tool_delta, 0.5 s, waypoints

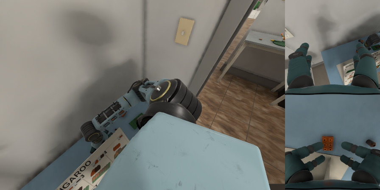R -225 681 180, 1 100 0, 45 -1 89, 36, tips 19 -26 110, 19 26 111, -19 26 110, -19 -26 110. L -434 276 -149, -38 58 72, 88 -1 47, 112, tips 19 66 131, 19 -66 131, -19 -66 131, -19 66 131. Base. Head -67 50. Camera 713, 0 76 65, 100 0 0

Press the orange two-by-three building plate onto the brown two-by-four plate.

R498488510500501504501t500500500i500500499m500501500r500500500 L500500500500500500500 B500500500 E501500
